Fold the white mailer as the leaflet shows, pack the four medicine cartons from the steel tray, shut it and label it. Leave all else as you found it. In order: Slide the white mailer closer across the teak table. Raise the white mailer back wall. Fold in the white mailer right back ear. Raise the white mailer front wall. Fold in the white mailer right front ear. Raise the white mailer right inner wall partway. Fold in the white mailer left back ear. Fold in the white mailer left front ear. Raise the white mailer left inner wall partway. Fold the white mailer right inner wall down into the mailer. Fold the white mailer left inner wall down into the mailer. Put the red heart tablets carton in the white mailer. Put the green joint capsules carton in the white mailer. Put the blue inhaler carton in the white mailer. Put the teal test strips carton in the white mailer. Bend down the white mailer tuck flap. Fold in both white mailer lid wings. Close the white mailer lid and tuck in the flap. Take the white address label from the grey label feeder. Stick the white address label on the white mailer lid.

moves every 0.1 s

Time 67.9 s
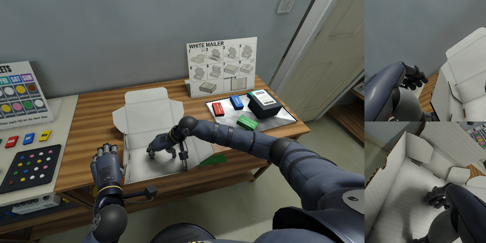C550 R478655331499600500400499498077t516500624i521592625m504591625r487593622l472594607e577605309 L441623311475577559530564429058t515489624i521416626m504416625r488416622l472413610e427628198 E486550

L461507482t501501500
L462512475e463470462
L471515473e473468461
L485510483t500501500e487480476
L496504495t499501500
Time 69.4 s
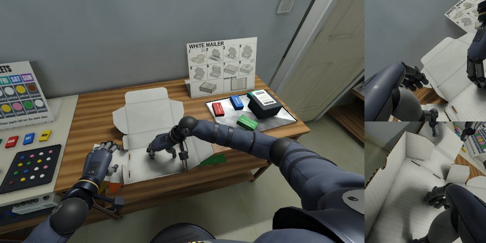C550 R478655331499600500400499498077t516499624i521592625m504591625r487593622l472594607e578605309 L439629317502583556494556417049t515484624i521420626m504419626r488419622l472417610e391612204 E486550

L498499514493517502500t500502500
L497497513493517502500t500501500r500503500l500502499
L497497513492517502500t500494500i500503500m500502500
L497497513492517502500t500498500m500503500
L498497512492517503500t500492499i500505499m500503499l500501500
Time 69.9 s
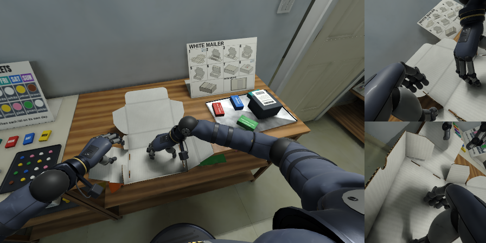C550 R478655331499600500400499498077t516499624i521592625m504591625r487593622l472594607e578605309 L438628323513590541464543417045t515482624i521422626m504422626r488422622l472420609e372593221 E486550

L498497511492517503500t500499500i500503500m500503500r500503500l500503500
L498497512491517503500t500496500i500503500
L497498512491516503500t501490498i500506499m500504499
L497498513491516502500t500502500i500501500m500502500
L499499513491516502500t500502500i500501500m500503500r500503500l500503500
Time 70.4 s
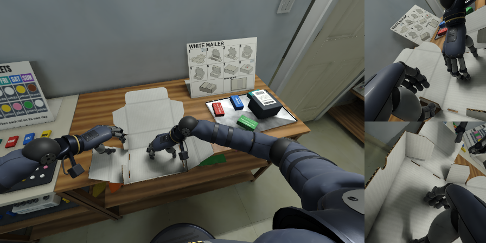C550 R478655331499600500400499498077t516499624i521592625m504591625r487593622l472594607e578605309 L437627329518596521438527427035t516476624i521428625m504426625r488425622l472423609e367578236 E486550

L500499513492516503500t499501500i500501500m501500500
L500500513492516502500t500501500i500501500m500502500
L500501513492517502500t500496500i500502500m500501500
L500502513492517502500t500499501m500503501r500502500l500502500
L500503514492517503500t500495500i500502500m500501500
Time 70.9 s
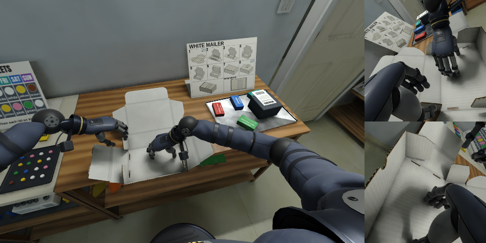C550 R478655331499600500400499498077t516499624i521592625m504591625r487593622l472594607e578605309 L437627334517599501417515447032t515476624i521429625m504428626r488428622l472426609e371578252 E486550

L500503514492517503500t501486497i500508499m500504499
L500503513492517503500t500501500i500501500m500501500
L499504513493516502500t500503501i500500501m500502500r500502500l500502500
L499504513493516502500t499507502i500498501
L500504512493515503500e522494532
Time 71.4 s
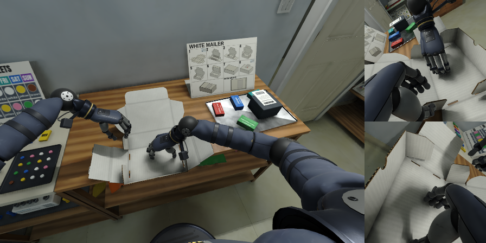C550 R478655331499600500400499498077t516499624i521592625m504591625r487593622l472594607e578605309 L436629340510598482403505474028t515475624i521432626m504431625r488431622l472428609e382579270 E486550

L501504510494513503500m500501500
L500503508496510502500
L500502505497505501500
hold
L500500501500500500500
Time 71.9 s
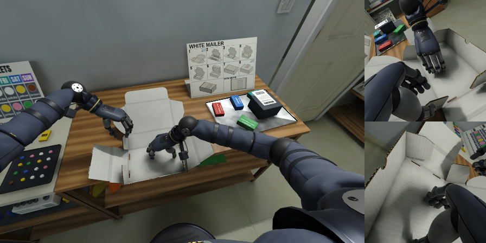C550 R478655331499600500400499498077t516499624i521592625m504591625r487593622l472594607e578605309 L436630343505597476401502486028t515475625i521432626m504432625r488431622l472429609e389578279 E486550

hold
L500503501
L500512501
L500521501500499501500
L500525501
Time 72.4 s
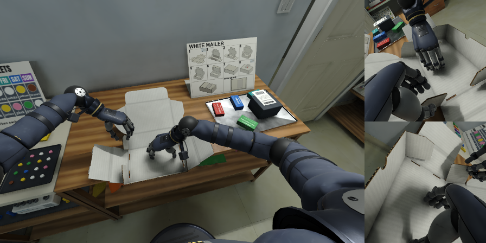C550 R478655331499600500400499498077t516499624i521592625m504591625r487593622l472594607e578605309 L436636342505597476401501485028t515475625i521432626m504432625r488431622l472429609e390580279 E486550

L500524501
L501515501
hold
L500501501
Lt500495500i500505500m500504500r500505500l500505500
Lt500494500i500506500m500505500
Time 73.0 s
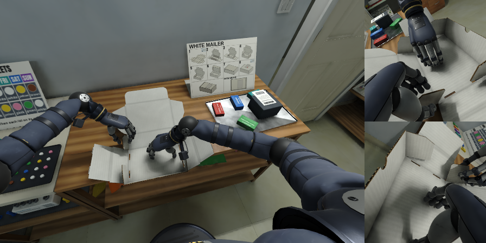C550 R478655331499600500400499498077t516499624i521592625m504591625r487593622l472594607e578605309 L436641343505597476401501485027t515474625i521433626m504432625r488432622l472430609e392583279 E486550

Lt500494500i500506500m500505500r500505500l500505500
Lt500495500i500506500m500505500r500506500l501505500
Lt500495500i500506500m500505500r500505500l501505500
Lt500495500i500507500m500505500r500506500l500504500
Lt500495500i500507500m500505500r500506500l500504500
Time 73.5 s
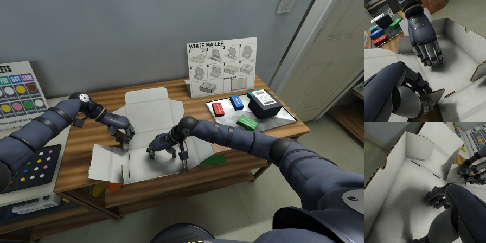C550 R478655331499600500400499498077t516499624i521592625m504591625r487593622l472594607e578605309 L436641343505597476401501485009t515466625i521443626m504441625r488441622l473438609e392583279 E486550

Lt500495500i500507500m500505500r500506500l500504500
Lt500495500m500505500r500506500l500504500
Lt500499499m500505500l500504500
L500501499501499500500t500492497i500506498m500501499r500507500l500508500
L502501491506498502500t502480492i499512495m500503498l500508500
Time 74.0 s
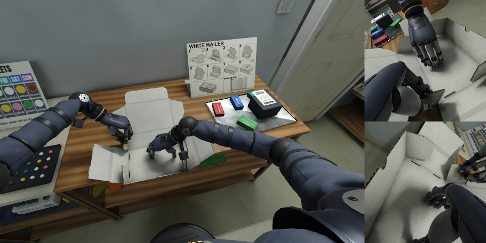C550 R478655331499600500400499498077t516499624i521592625m504591625r487593622l472594607e578605309 L436641342505597476401501485001t515463625i521448626m504447626r488448622l472443609e391583279 E486550

L505501482511496503500t504469486i498517492m501505496r501505498
L507503478514496503500t505466483i498518491m501507496r501507496e471499466
L506506479516496503500t505467484m500506497r501508496e474498466
L506508480516496503500i496519491m500505498r501506497
L506511481515495503500
